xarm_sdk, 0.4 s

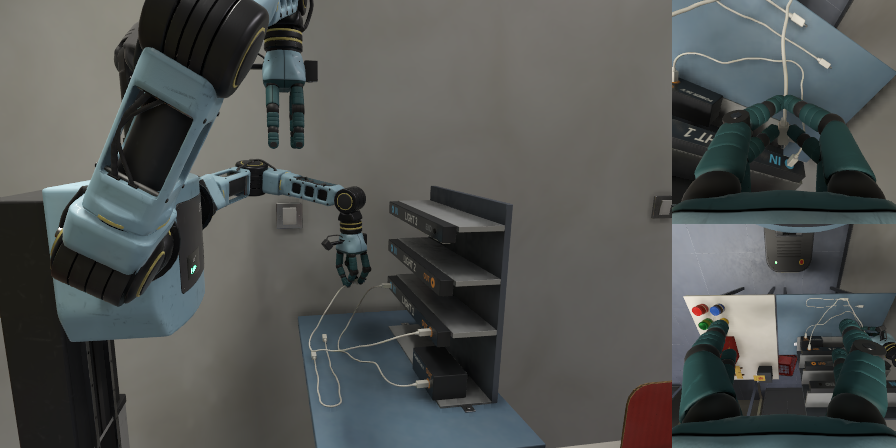R 281 -46 575, 0 0 -100, 0 100 0, 112, tips 19 -66 131, 19 66 131, -19 66 131, -19 -66 131. L 465 333 208, 4 1 -100, -45 89 -1, 0, tips 19 5 131, 19 -5 132, -19 -12 130, -19 11 130. Base. Camera 264 -735 564, 14 97 -18, 99 -14 0
right.set_servo_cartesian([281.5, -46.0, 575.0, -179.9, -0.1, 180.0])
right.set_gripper_position(850)
right.move_thumb(18.6, -65.9, 131.1)
right.move_index(18.6, 65.7, 131.2)
right.move_middle(-18.6, 65.7, 131.2)
right.move_ring(-18.6, -65.7, 131.2)
left.set_servo_cartesian([465.2, 333.4, 207.9, -179.6, 2.1, -153.4])
left.set_gripper_position(0)
left.move_thumb(19.2, 5.0, 131.4)
left.move_index(18.6, -4.9, 132.1)
left.move_middle(-18.6, -12.0, 130.3)
left.move_ring(-18.6, 10.8, 130.2)
base.move(0.0, 0.0, 0.0)

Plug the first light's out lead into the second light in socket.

right.set_servo_cartesian([281.4, -46.2, 575.1, -179.9, -0.2, 180.0])
left.set_servo_cartesian([485.6, 397.5, 263.4, -179.9, 2.6, -171.8])
left.move_thumb(19.0, -17.0, 118.0)
left.move_index(18.6, 28.4, 108.5)
left.move_middle(-18.6, 17.2, 113.4)
left.move_ring(-18.6, -18.2, 112.4)
base.move(0.2, 0.0, 0.0)
